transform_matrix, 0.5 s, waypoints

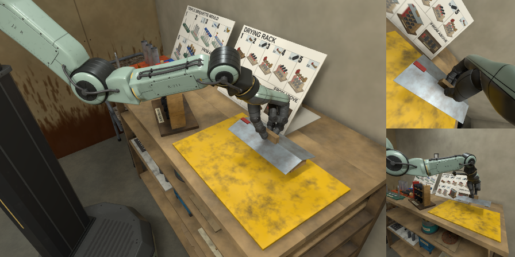R 781 97 149, 16 -15 -98, 71 71 1, 9, tips 19 41 149, 30 69 150, 8 69 149, -14 51 67. Base. Camera 774 -545 656, -25 75 -61, 96 25 -9
matrix: -0.690 0.707 0.156 0.781 0.691 0.708 -0.148 0.097 -0.215 0.006 -0.977 0.149; gripper: 0.009; thumb: 0.019 0.041 0.149; index: 0.030 0.069 0.150; middle: 0.008 0.069 0.149; ring: -0.014 0.051 0.067
base: 0.000 0.000 0.000

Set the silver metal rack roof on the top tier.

matrix: -0.656 0.742 0.138 0.644 0.727 0.670 -0.150 0.186 -0.204 0.002 -0.979 0.230; gripper: 0.000; thumb: 0.021 0.055 0.144; index: 0.030 0.061 0.148; middle: 0.007 0.063 0.147; ring: -0.013 0.051 0.068
